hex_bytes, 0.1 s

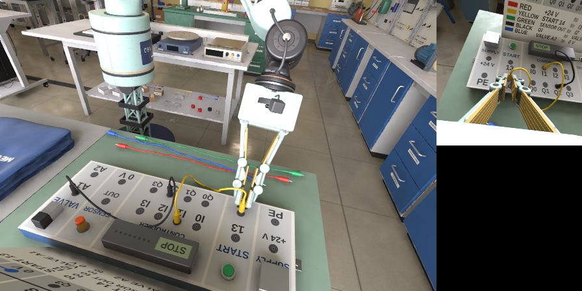R 92 400 341, -18 83 -53, -97 -6 25, 11. Camera 1279, 5 61 79, 100 -8 0

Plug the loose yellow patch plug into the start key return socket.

7E67F8831800800800FF7
